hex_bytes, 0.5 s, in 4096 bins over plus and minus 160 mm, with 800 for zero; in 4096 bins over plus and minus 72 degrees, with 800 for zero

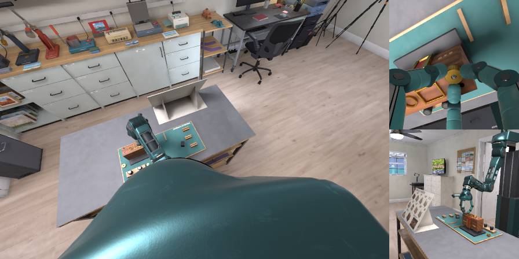R -312 719 343, 0 100 0, 85 0 -52, 21, tips 0 -19 151, 15 9 151, -18 10 152. Base. Camera 858, 0 87 50, 100 0 0

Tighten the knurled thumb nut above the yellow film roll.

7F78027FE8017FC7D1D85800800800805810802800800800800800800
